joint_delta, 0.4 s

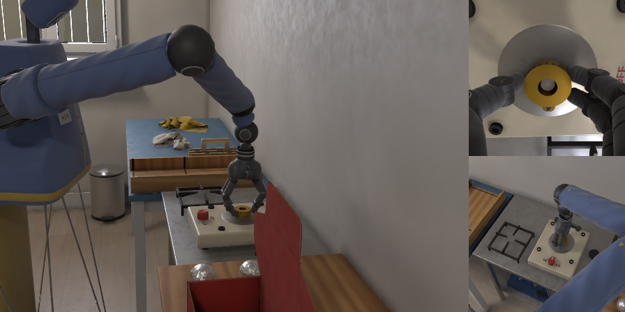R joints 111 16 -122 104 -60 13 -15, 726 4 91, -1 1 -100, -98 -19 0, 50, tips 0 -38 177, 15 33 178, -15 36 178. Torso joints 686. Camera 775 -1633 768, -5 96 -29, 100 6 3

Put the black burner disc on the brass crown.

R529516498504494526487524t500488500i500514500m500512500
